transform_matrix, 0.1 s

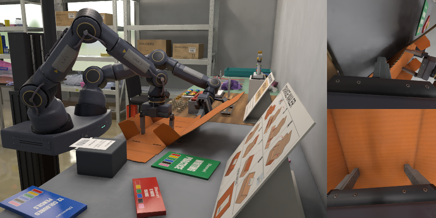R 483 -42 835, 0 0 -100, 100 -5 0, 110. L 609 171 839, -16 -77 -62, -12 -61 79, 0. Base. Camera 837 -1050 1195, -30 92 -24, 95 31 1
right matrix: 0.047 0.999 0.000 0.483 0.999 -0.047 -0.001 -0.042 -0.001 0.000 -1.000 0.835; gripper: 0.110
left matrix: 0.980 -0.122 -0.157 0.609 -0.199 -0.606 -0.770 0.171 -0.002 0.786 -0.618 0.839; gripper: 0.000
base: 0.000 0.000 0.000

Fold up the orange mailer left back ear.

right matrix: 0.047 0.999 -0.001 0.482 0.999 -0.047 -0.001 -0.042 -0.001 -0.001 -1.000 0.828
left matrix: 0.982 -0.114 -0.149 0.583 -0.188 -0.609 -0.771 0.167 -0.002 0.785 -0.619 0.856
